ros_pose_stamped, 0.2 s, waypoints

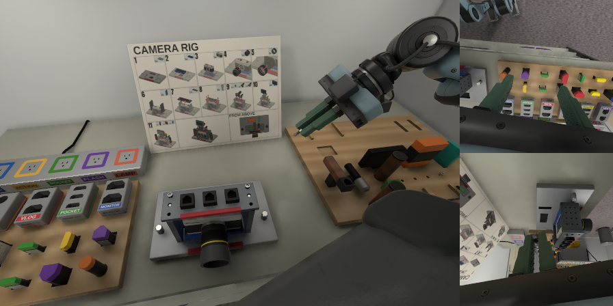R 418 -323 202, 24 63 -74, -97 15 -19, 9. L 368 271 270, 0 0 -100, 42 91 0, 70. Base. Head -27 47. Camera 201 -36 465, 61 -31 -73, -45 -89 0
right_pose: {position: {x: 0.4181, y: -0.3226, z: 0.2020}, orientation: {x: -0.631, y: 0.687, z: 0.160, w: 0.323}}
right_gripper: {position: 0.0085}
left_pose: {position: {x: 0.3675, y: 0.2714, z: 0.2700}, orientation: {x: -0.217, y: -0.976, z: -0.001, w: 0.001}}
left_gripper: {position: 0.0697}
base: {forward: 0.0000, left: 0.0000, turn_left: 0.000}
head: {pan: -0.465, tilt: 0.812}

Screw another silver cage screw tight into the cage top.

right_pose: {position: {x: 0.4350, y: -0.2774, z: 0.2129}, orientation: {x: -0.726, y: 0.581, z: 0.147, w: 0.336}}
right_gripper: {position: 0.0000}
left_pose: {position: {x: 0.3675, y: 0.2715, z: 0.2698}, orientation: {x: -0.217, y: -0.976, z: -0.001, w: 0.001}}
